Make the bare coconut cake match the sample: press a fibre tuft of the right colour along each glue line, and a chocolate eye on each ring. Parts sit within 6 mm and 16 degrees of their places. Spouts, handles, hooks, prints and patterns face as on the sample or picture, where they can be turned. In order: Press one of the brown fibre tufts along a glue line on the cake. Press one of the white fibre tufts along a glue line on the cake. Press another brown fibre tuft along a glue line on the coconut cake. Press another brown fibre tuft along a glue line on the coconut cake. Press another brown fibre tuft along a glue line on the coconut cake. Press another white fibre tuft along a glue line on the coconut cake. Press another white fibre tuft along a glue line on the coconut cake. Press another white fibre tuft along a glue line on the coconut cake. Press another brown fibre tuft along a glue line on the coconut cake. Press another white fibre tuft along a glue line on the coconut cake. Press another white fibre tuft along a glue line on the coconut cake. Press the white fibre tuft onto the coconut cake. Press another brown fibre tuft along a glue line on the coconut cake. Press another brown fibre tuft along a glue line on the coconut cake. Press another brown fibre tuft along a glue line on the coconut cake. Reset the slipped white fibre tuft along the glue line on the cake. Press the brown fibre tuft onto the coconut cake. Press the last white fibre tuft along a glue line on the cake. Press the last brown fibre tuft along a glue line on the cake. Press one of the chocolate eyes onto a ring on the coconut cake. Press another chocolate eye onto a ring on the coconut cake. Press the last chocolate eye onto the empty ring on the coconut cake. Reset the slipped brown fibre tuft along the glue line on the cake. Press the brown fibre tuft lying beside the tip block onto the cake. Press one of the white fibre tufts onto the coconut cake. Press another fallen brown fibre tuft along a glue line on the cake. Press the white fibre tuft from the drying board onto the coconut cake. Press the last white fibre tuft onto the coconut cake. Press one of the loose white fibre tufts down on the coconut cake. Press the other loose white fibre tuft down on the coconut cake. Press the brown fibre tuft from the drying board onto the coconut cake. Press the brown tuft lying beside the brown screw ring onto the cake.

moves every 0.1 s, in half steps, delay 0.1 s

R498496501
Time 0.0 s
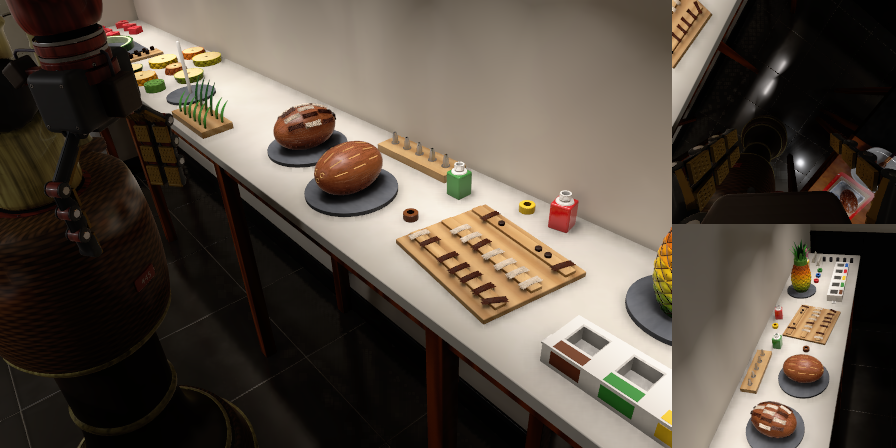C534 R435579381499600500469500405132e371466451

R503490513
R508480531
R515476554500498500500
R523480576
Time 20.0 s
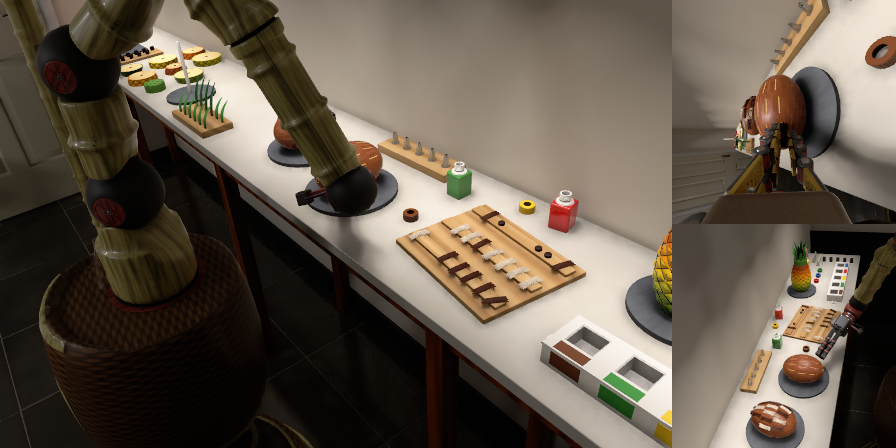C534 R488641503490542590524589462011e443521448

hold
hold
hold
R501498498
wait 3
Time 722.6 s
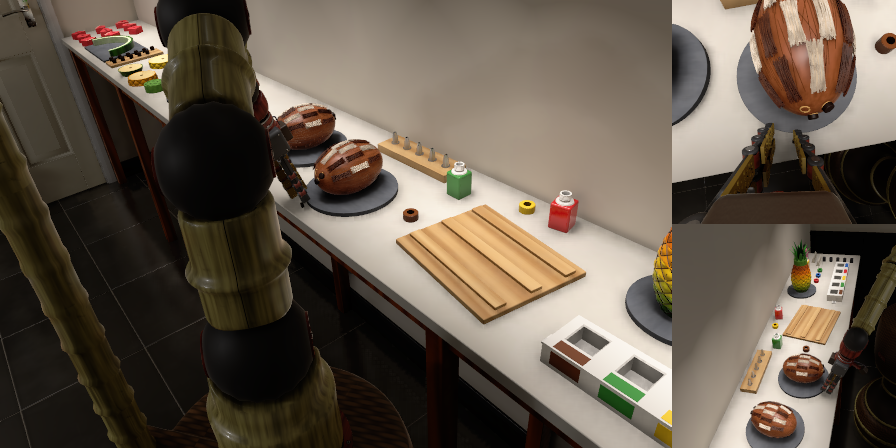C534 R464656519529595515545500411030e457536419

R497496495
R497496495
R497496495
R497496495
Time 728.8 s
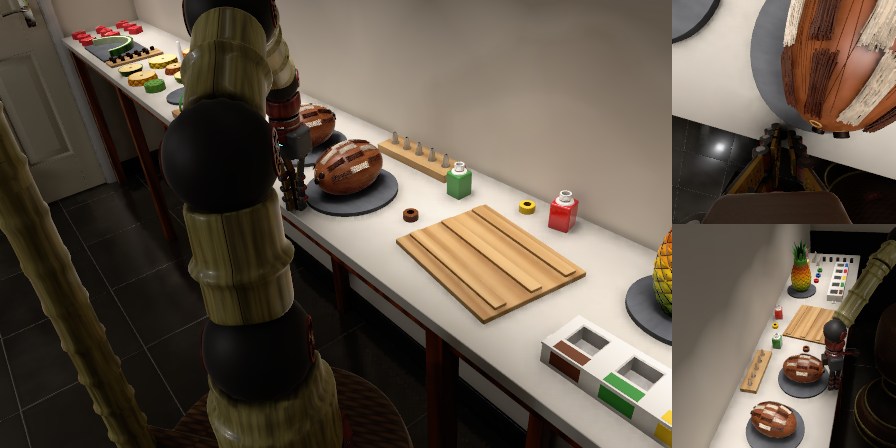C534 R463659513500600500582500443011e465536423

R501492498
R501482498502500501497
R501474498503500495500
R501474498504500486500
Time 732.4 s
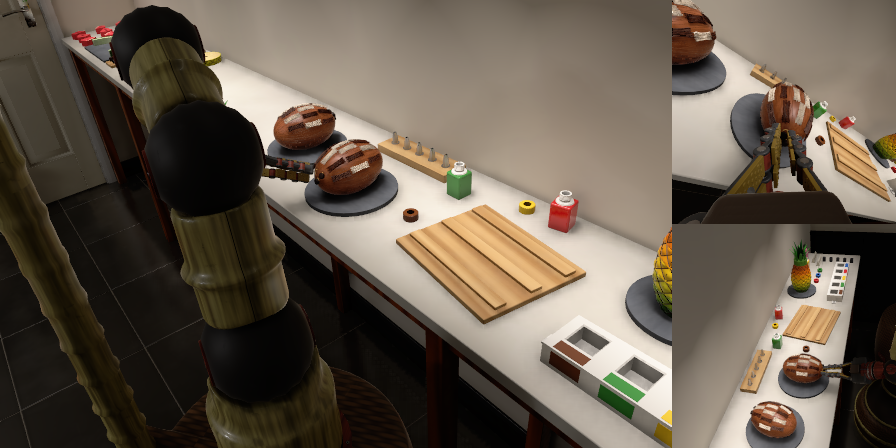C534 R469641516586543528550441437010e441545421

hold
hold
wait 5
R503498497
hold
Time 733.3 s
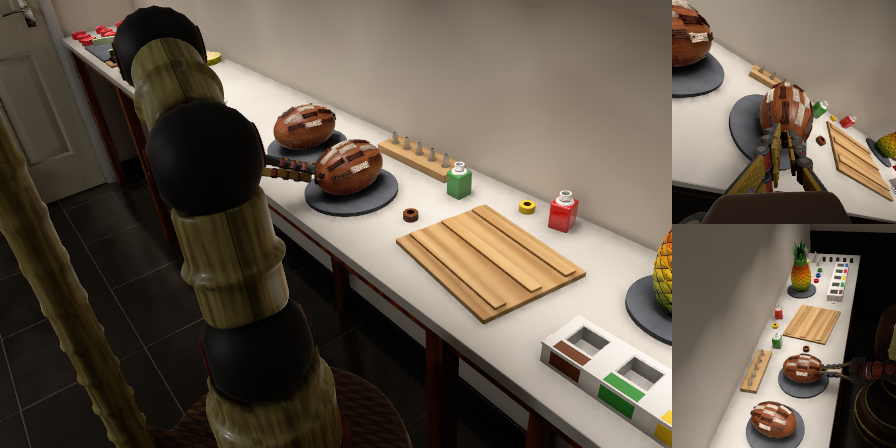C534 R470641517586543528550441437010e441545422

R502496499
R502496499
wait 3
R502496499
hold
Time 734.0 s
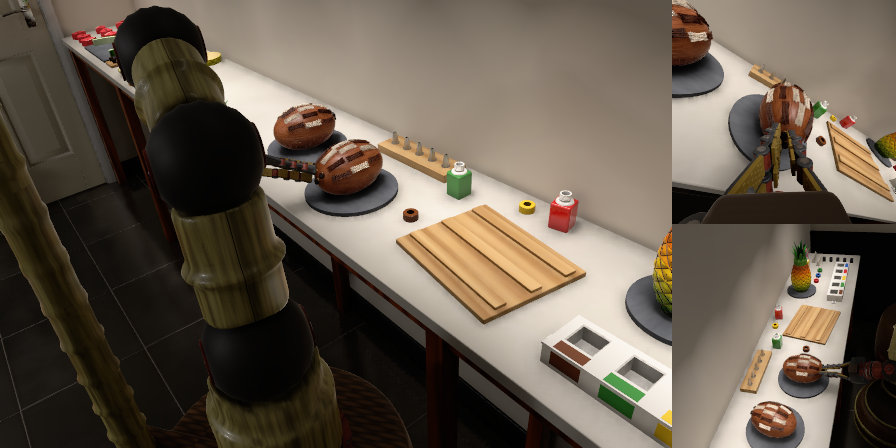C534 R470642517586543528550441437010e442545422

hold
hold
R503498497
hold
hold
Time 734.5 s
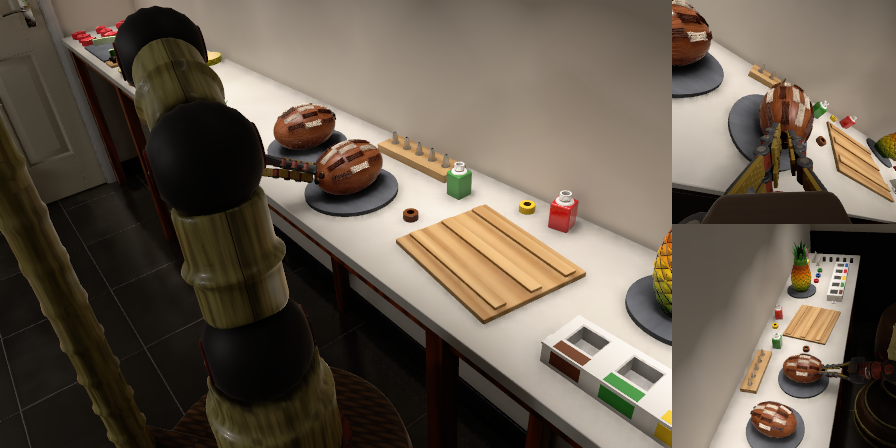C534 R470642517586543528550441437010e442545422

hold
hold
R502496499
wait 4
R502498499
hold
R501496498
hold
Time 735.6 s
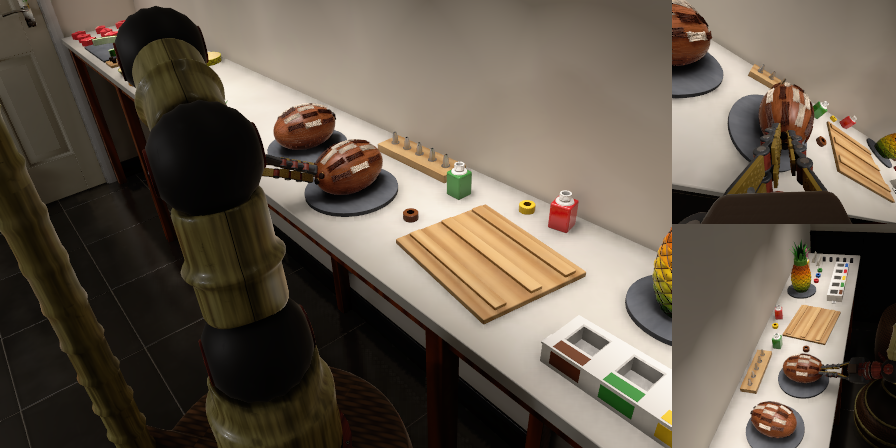C534 R470642517586543528550441437010e442545422

hold
hold
hold
hold
R503498497
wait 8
R505498497
hold
hold
hold
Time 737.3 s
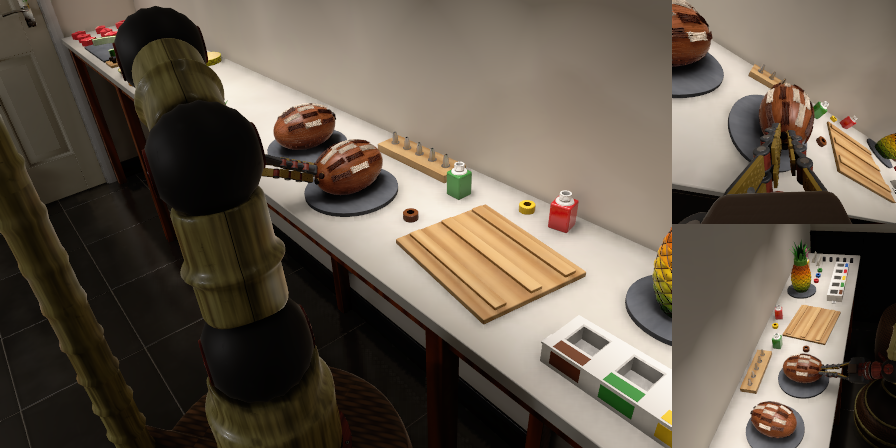C534 R470642517586543528550441437010e442545422

R503498497500500500510
hold
hold
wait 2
R501494498
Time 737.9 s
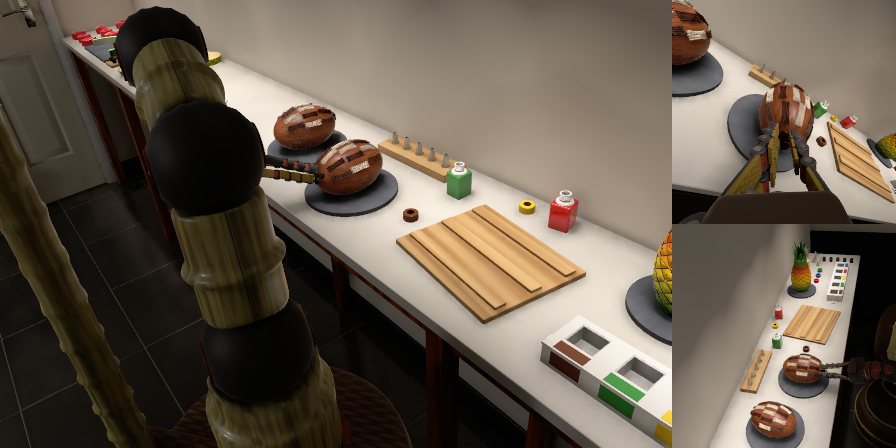C534 R471642517586543528550441437020e442545422

hold
hold
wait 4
R495494497
R491492494
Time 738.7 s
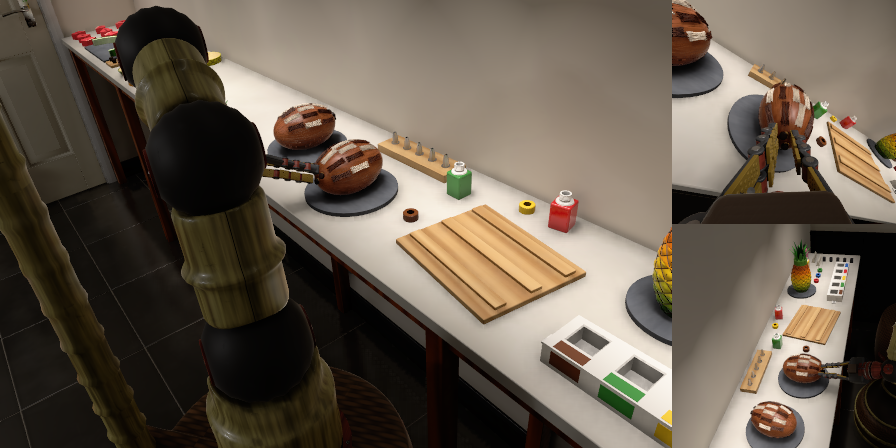C534 R471642517586543528550441437020e442545422

R486488492
R484486492500502500497
R487478495498504506500
R494470498496506514500
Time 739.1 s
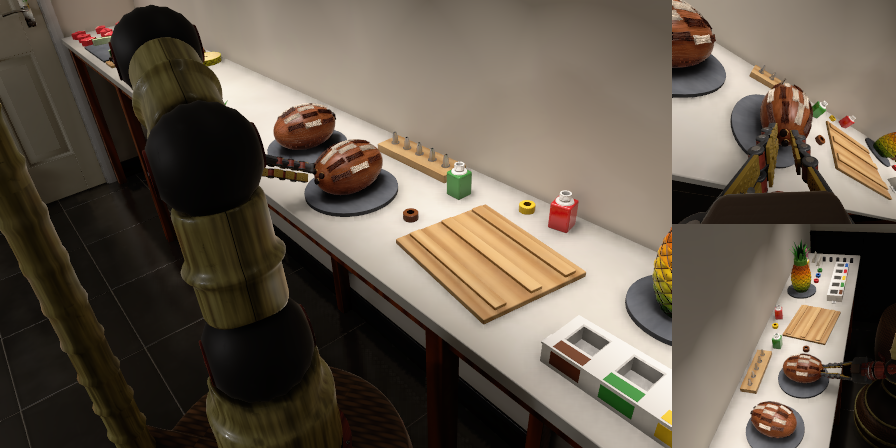C534 R467640516586544527550441437020e441544421

R504460501494508523500
R511456505493508527500
R518456511494510531500
R521460514491512533500
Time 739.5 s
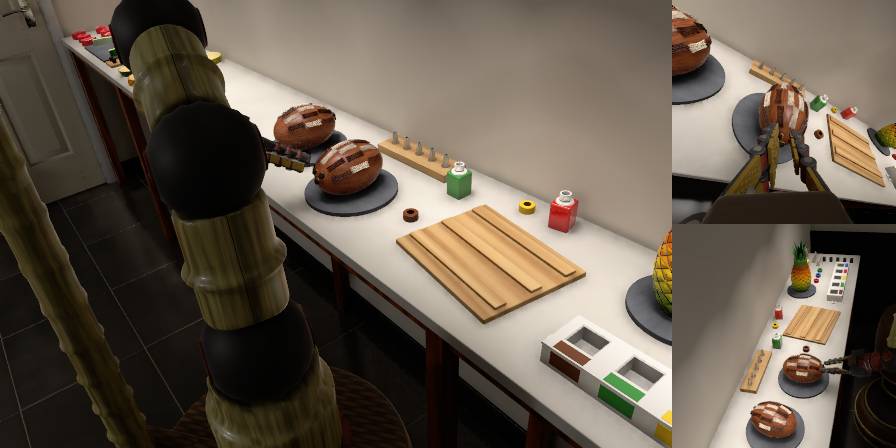C534 R468632517578559521556448436017e446536418

R525464517491512533500
R528470518491512533500
R531474516491512533500
R533476517491512533500
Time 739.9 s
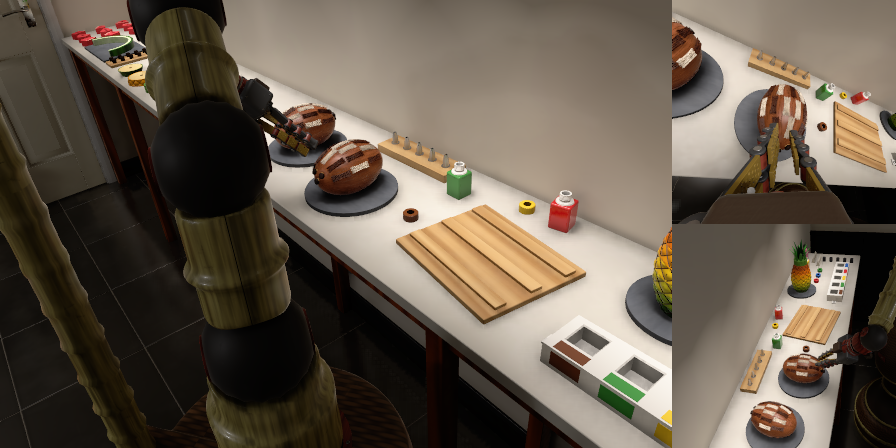C534 R473626521562578509562458434017e454532420

R535480517493512533500
R535484517493510533500
R535488517493510533500
R535490517491512533500
